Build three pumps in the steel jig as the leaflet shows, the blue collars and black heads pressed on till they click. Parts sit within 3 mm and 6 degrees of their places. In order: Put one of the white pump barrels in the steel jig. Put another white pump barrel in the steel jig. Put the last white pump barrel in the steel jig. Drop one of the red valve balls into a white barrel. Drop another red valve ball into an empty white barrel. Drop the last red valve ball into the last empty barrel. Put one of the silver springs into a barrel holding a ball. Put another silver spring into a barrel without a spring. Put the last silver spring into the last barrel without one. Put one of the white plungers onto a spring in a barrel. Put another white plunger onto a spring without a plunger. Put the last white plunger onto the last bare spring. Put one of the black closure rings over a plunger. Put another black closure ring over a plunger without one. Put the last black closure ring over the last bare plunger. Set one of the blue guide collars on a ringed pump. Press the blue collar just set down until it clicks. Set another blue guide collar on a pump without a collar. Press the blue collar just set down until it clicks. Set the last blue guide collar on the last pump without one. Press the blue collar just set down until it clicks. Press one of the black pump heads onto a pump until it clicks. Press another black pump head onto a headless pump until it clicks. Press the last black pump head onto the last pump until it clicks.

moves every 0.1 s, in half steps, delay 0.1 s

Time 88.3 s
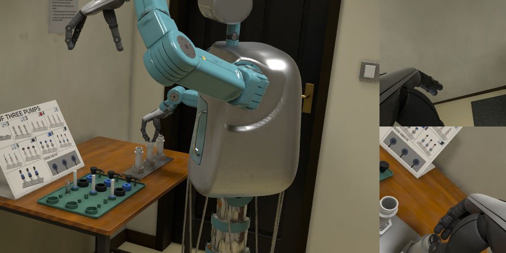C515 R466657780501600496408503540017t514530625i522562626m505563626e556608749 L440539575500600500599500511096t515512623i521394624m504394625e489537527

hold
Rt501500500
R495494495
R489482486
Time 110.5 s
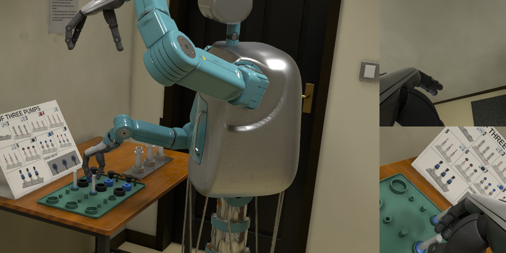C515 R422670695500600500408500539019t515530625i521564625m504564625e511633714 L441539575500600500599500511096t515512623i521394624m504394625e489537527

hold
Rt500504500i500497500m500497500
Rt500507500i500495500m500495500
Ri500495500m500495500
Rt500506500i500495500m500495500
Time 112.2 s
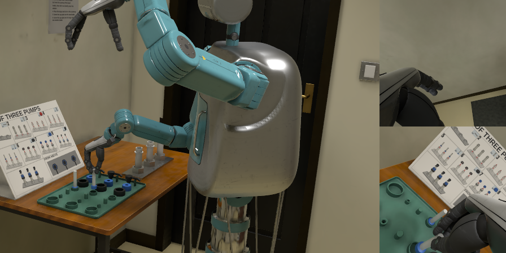C515 R422663697500600500408500539003t514539625i522558626m504556626e511633715 L440539575500600500599500511096t515512623i521394624m504394625e489537527

R541454579t502513496i499490497
R547464591t502514495
R549470593m501496498
R549472593i499490496e555476564
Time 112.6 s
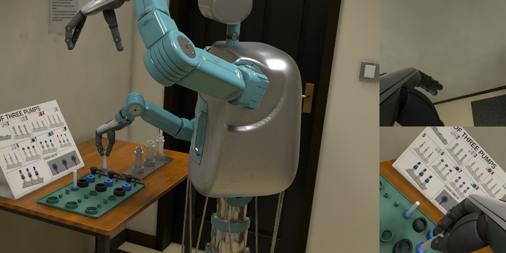C515 R431652712500600500408500539002t514539625i522557626m504556625e517631726 L440539575500600500599500511096t515512623i521394624m504394625e489537527

R549474593e558472560
R549474593
R549472593
R549472593
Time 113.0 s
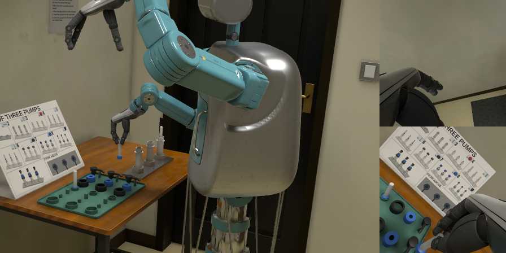C515 R441646733500600499408500539002t514540625i522557626m504556625e530625738 L440539575500600500599500511096t515512623i521394624m504394625e489537527

R549474593
R549474593
R549474595
R551476596
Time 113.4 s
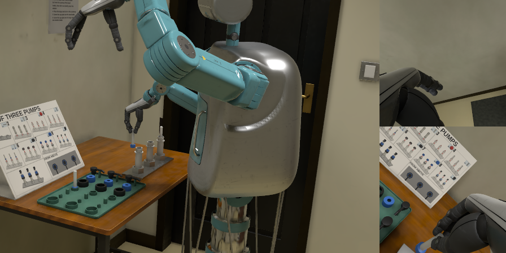C515 R451641750500600499408500539002t514540625i522557626m504556625e542618745 L440539575500600500599500511096t515512623i521394624m504394625e489537527

R551482594
R546494588
R541508579
R528520554
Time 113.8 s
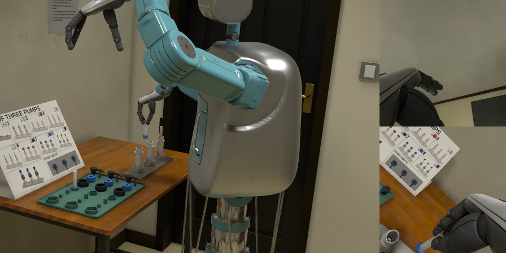C515 R461636770500600499408500539002t514540625i522557626m504556625e551613747 L441539575500600500599500511096t515512623i521394624m504394625e489537527

R515528527
R504520509
hold
R500500500502500500500
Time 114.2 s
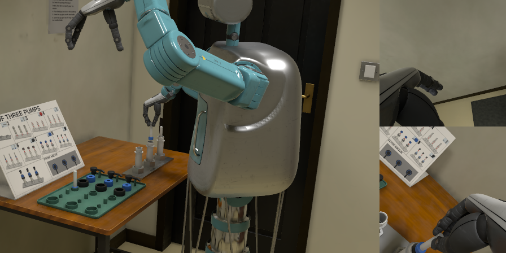C515 R467641780500600499408500539002t514540625i522557626m504556625e553612746 L440539575500600500599500511096t515512623i521394624m504394625e489537527

Rt503513496m500495498
hold
hold
R500506498498500502500
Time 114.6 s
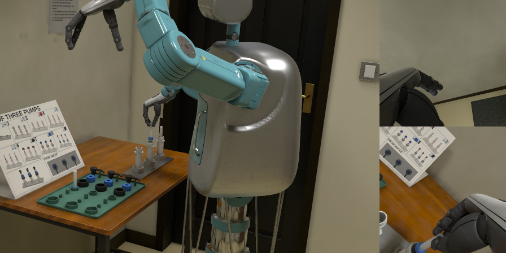C515 R467641780500600500408500539002t515539625i522557626m504556625e553612746 L441539575500600500599500511096t515512623i521394624m504394625e489537527

R502510498497500504500
R502514498497500504500
R500518500
R500524500
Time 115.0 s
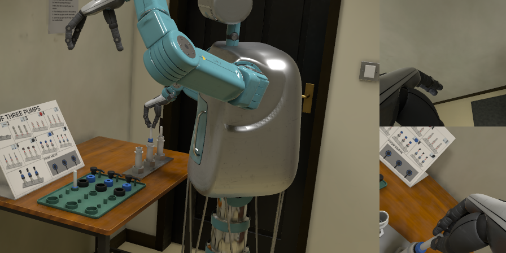C515 R467643780498600499408499539002t515539625i522557626m504556625e554613744 L440539575500600500599500511096t515512623i521394624m504394625e489537527

R500530500
R500530500
R500526500
R500516500
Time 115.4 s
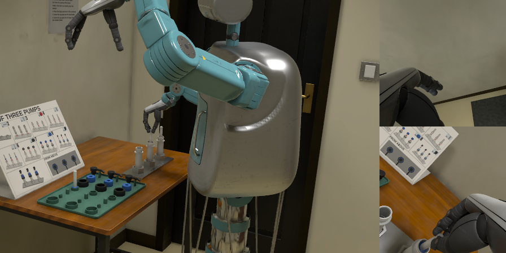C515 R467649780498600498408499539002t515539625i522557626m504556625e554615742 L440539575500600500599500511096t515512623i521394624m504394625e489537527

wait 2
Rt502510497i499492498m500497499
Rt501504499i500497499m500499499
Rt500499500i500501500m500501500
Rt500499500m500501500
Rt500498500i500502500m500502500
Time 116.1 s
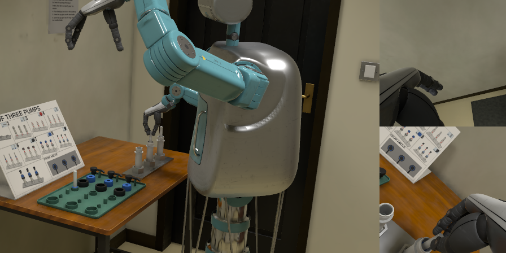C515 R467650780498600498408499539004t515538625i522558626m504556625e554615742 L441539575500600500599500511096t515512623i521394624m504394625e489537527

Rt500498500i500502500m500503500
Rt500493500i500506500m500506500
Rt500494499i499506499m500506500
Ri499502499m500503500
Ri499499500
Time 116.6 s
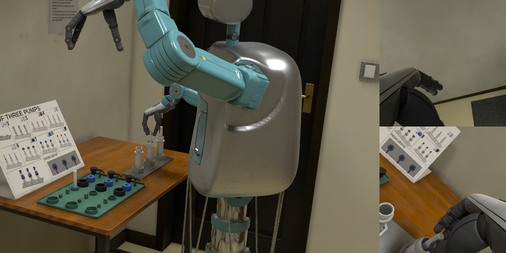C515 R467651780498600498408499539015t515532625i522564626m504562625e554615742 L440539575500600500599500511096t515512623i521394624m504394625e489537527

R498498498t501500500
R488494487
R477492473t500499500i500501500m500501500
R459496451t500499500
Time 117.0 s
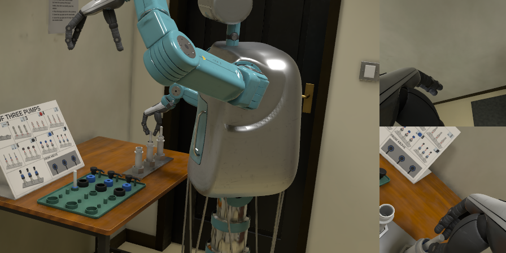C515 R467650779498600498408499539017t515531624i521563626m504563625e554616742 L441539575500600500599500511096t515512623i521394624m504394625e489537527

R444504432
R434510420
R431512415
R429514415
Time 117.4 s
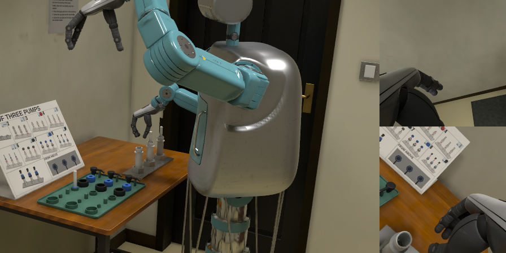C515 R455651766498600499408499539019t515530624i521564626m504564625e546620740 L440539575500600500599500511096t515512623i521394624m504394625e489537527

R429516415500500498500
R429516415
R431516415
R431516415
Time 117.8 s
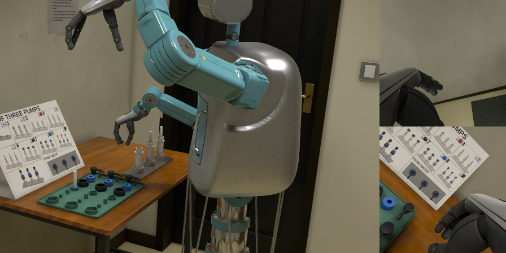C515 R440654747499600499408500540019t515530624i521564626m504564625e532626736 L440539575500600500599500511096t515512623i521394624m504394625e489537527

R431516415500500500500
R429516415
R429516415500500500500
R429518415
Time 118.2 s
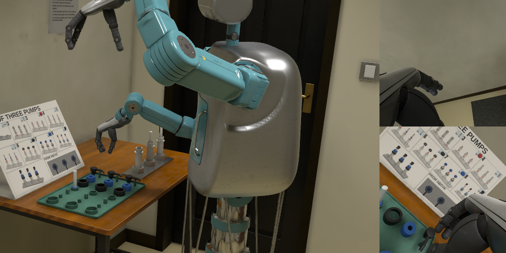C515 R425657729500600499408500540019t515530624i521564626m504564625e517631726 L440539575500600500599500511096t515512623i521394624m504394625e489537527

R431518417500500500500
R434518420
R441518427e443488470
R457520447e458488488
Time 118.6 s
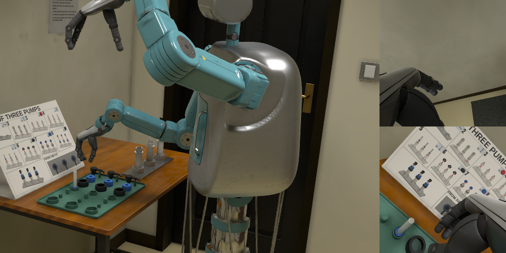C515 R410661711500600500408501540019t515530624i521564626m504564625e502631714 L440539575500600500599500511096t515512623i521394624m504394625e489537527

R473518470
R489512484
R497504495
hold
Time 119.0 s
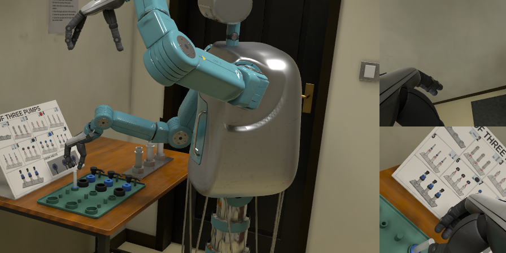C515 R403665703500600500408500540019t515530624i521564626m504564625e495629712 L440539575500600500599500511096t515512623i521394624m504394625e489537527

hold
hold
R500500500
R500502500
R500512500
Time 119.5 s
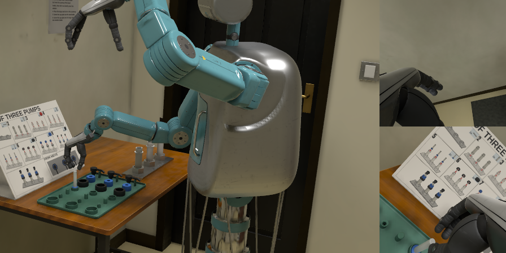C515 R403665703500600499408500540019t515530624i521564626m504564625e496629712 L440539575500600500599500511096t515512623i521394624m504394625e489537527

R500522500
R500526498e501500504
R500524498502500500500e500498510
R500514500
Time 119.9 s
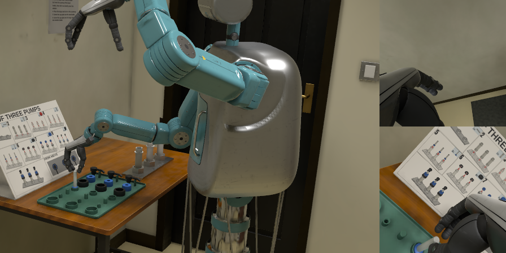C515 R403669703500600499408500540019t515530624i521564626m504564625e496629712 L440539575500600500599500511096t515512623i521394624m504394625e489537527

hold
hold
R500500500t500503500i500496500m500497500
Rt500505500i500494500m500495500
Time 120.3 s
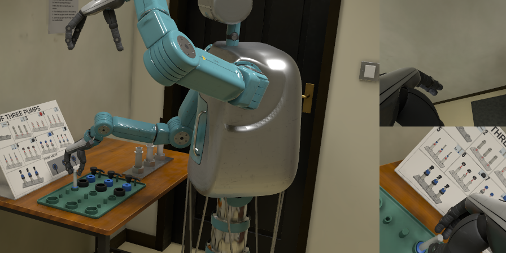C515 R403671703500600500408500540019t515530624i521564626m504564625e496629713 L440539575500600500599500511096t515512623i521394624m504394625e489537527

Rt500505500i500494500m500495500
Rt500505500i500494500m500495500
Rt500505500i500494500m500495500
Rt500500499i500498500m500495500
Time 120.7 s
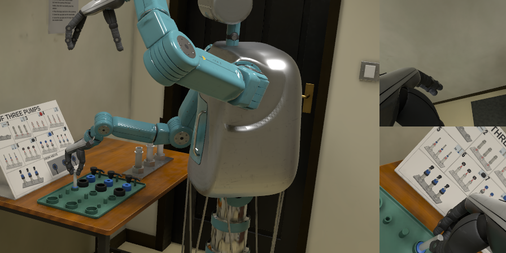C515 R403671703500600500408500540007t515535625i521558626m504558625e496629713 L440539575500600500599500511096t515512623i521394624m504394625e489537527

Rt500499500i500499499m500494500
Rt501504499i500495498m501499499
Rt501510498i500493498
Rt501513497i499492498m500500499
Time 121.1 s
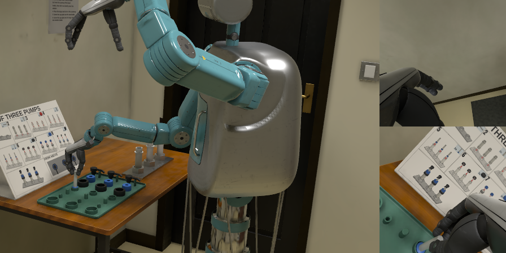C515 R403671703500600500408500540005t515535625i522555626m504554625e496629713 L440539575500600500599500511096t515512623i521394624m504394625e489537527

R500498500t501511497m500498499
R500482500t501509497
R504464503m500496498
R517448518
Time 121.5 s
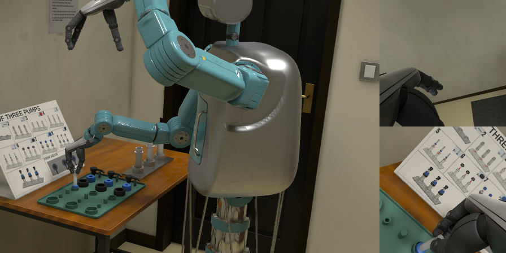C515 R403668703500600500408500540003t515537625i521555626m504555625e496629713 L440539575500600500599500511096t515512623i521394624m504394625e489537527

R534440535
R552448555t502511497i499492497
R568462568i499491497
R575470576t502513496
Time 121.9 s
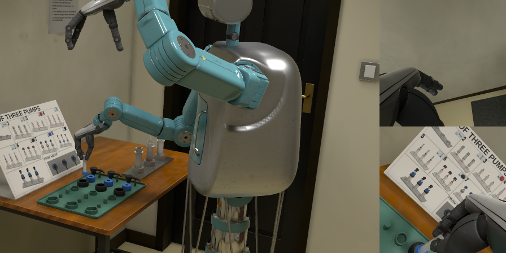C515 R412657712499600500408499540003t514537625i521555626m504555625e501630719 L440539575500600500599500511096t515512623i521394624m504394625e489537527

R573470575
R573470575i500490496
R573470575
R575472574
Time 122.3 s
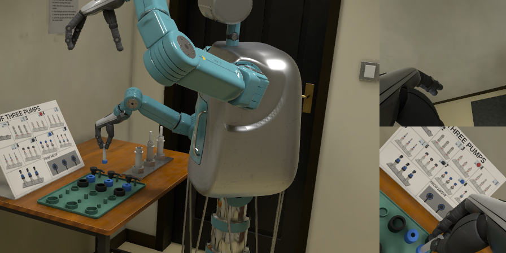C515 R428650728499600500408499540002t514537625i522554626m503555625e515629731 L440539575500600500599500511096t515512623i521394624m504394625e489537527

R573472573
R573470575500500498500
R573472573
R570476571
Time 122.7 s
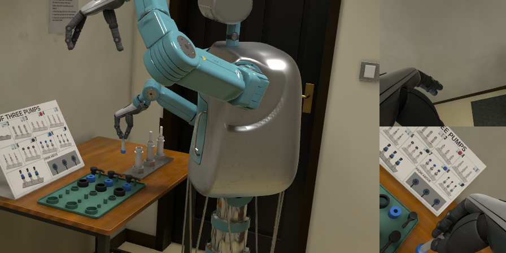C515 R442645742499600500408500540001t514537624i522553625m503555625e531624740 L440539575500600500599500511096t515512623i521394624m504394625e489537527

R563480563
R546490548
R530500532
R515504517
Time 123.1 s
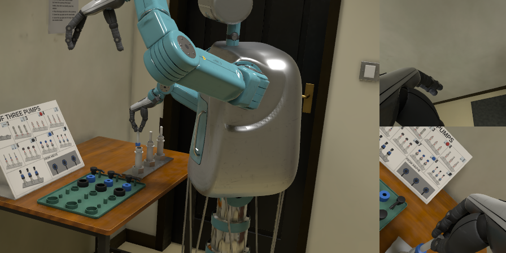C515 R455641755500600500408500540001t514537624i522553625m503555625e544619742 L441539575500600500599500511096t515512623i521394624m504394625e489537527

Rt502508497i498494498m501497499
hold
hold
hold
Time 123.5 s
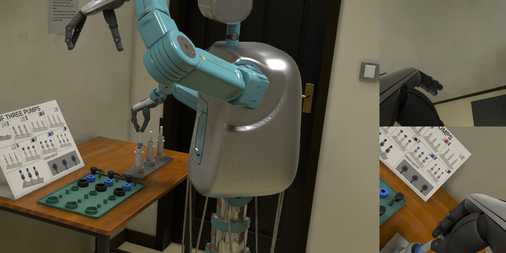C515 R457641757500600500408500540002t514537624i521554626m504555625e546619742 L440539575500600500599500511096t515512623i521394624m504394625e489537527

R500502498500500502500
R500504498499500504500
R500506498499500506500
R500506498499500506500
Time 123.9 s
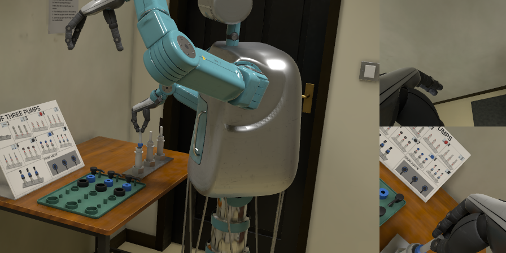C515 R457642757498600500408498540003t514537624i521554626m504555625e547619741 L440539575500600500599500511096t515512623i521394624m504394625e489537527

R500510498499500506500
R500514500
R500522500500500502500
R500530500
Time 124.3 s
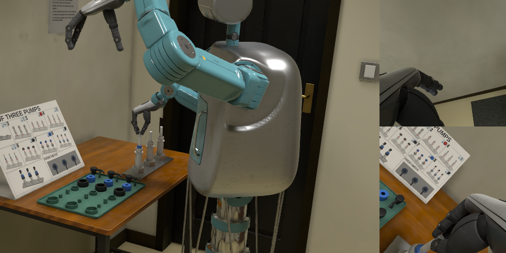C515 R456644757495600499408496540003t514537624i521554626m504555625e549620739 L440539575500600500599500511096t515512623i521394624m504394625e489537527

R500532500
R500528500
R500516500
R500506500
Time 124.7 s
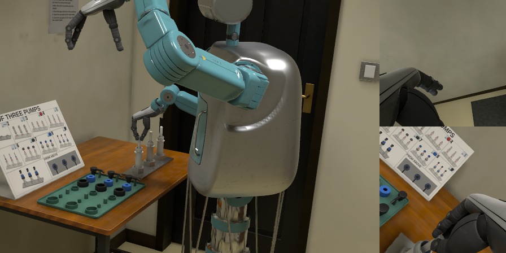C515 R456650756494600499408495540003t514537624i521554626m504555625e550621736 L440539575500600500599500511096t515512623i521394624m504394625e489537527

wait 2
Rt501504499i500497499m500498499
Rt500501500i500499500m500499500
Rt500499500i500501500m500501500
Rt500499500i500502500m500502500
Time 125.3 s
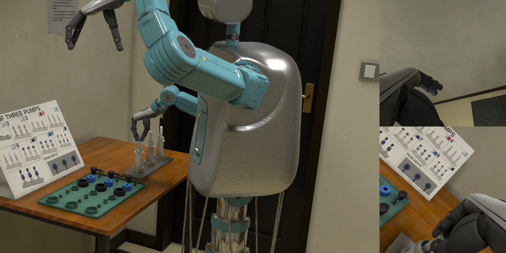C515 R456650756494600499408495540004t514536624i521554626m504556626e551621736 L440539575500600500599500511096t515512623i521394624m504394625e489537527

Rt500498500i500503500m500503500
Rt500497500i500503500m500503500
Rt501495500i499508500m500506500
Rt501497500i500506500m500504500
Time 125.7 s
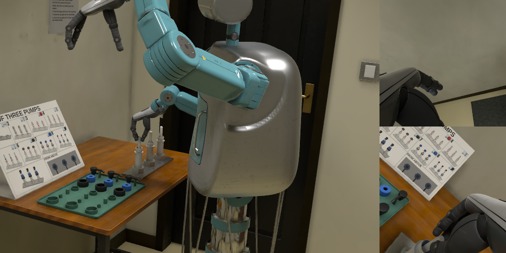C515 R456651756494600499408495540010t514533624i521557626m504559626e551621736 L440539575500600500599500511096t515512623i521394624m504394625e489537527

Rt501499500
hold
R500500492
R497500475
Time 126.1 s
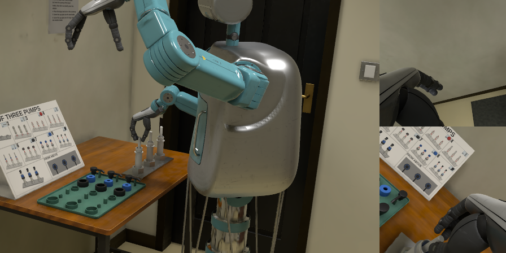C515 R456651756494600499408495540016t515531624i521563626m504562626e551621736 L440539575500600500599500511096t515512623i521394624m504394625e489537527

R489510451t500496500i500504500m500504500
R483524429500500498500t500490500i500510499m500510500
R480536413501500496500t500485500i500514500m500515500
R480544404i500512500
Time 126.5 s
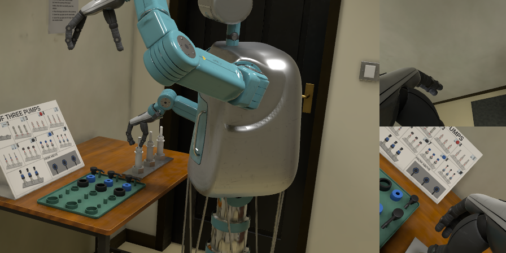C515 R454653747495600499408496540024t515527625i521567626m504567626e549624731 L441539575500600500599500511096t515512623i521394624m504394625e489537527

R481548400500500498500e484522456
R481548400500500498500e483514472
R480550402501500496500e477512483
R478550402e470512486
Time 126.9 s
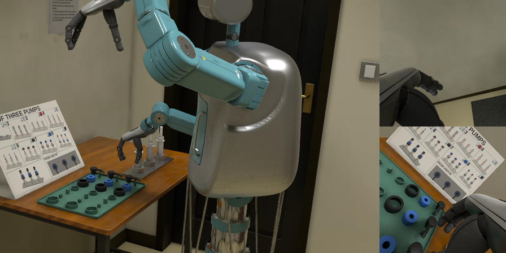C515 R450664723498600500408498540047t515516624i521579626m504578626e545629721 L441539575500600500599500511096t515512623i521394624m504394625e488537527

R480550406499500496500e466512485
R482550413e463512489
R488544428e472510484
R491534451e482506488
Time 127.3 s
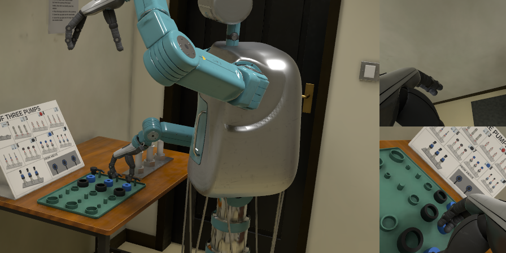C515 R446674706500600500408500540048t515516624i521579626m504578626e538632718 L440539575500600500599500511096t515512623i521394624m504394625e489537527

R495522475e488502498
R498512491
hold
hold
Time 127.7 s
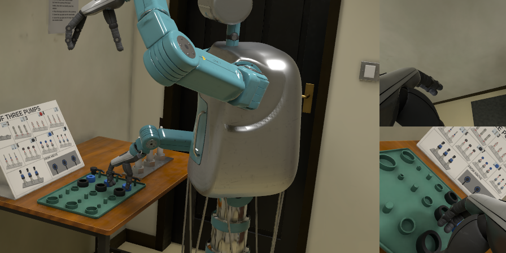C515 R445679699500600500408500540048t515516624i521579626m504578626e535633717 L440539575500600500599500511096t515512623i521394624m504394625e488537527

hold
R502510500
R502522500
R502526498
R500522498
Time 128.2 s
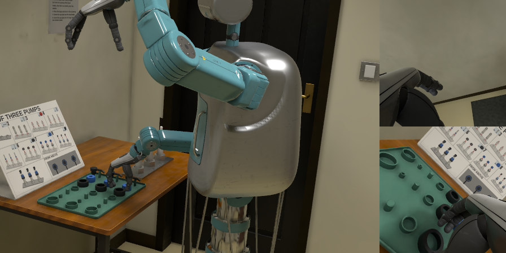C515 R445681699500600500408500540048t515516624i521579626m504578626e536633717 L440539575500600500599500511096t515512623i521394624m504394625e488537527

R500514500
hold
hold
Rt500504500i500496500m500496500
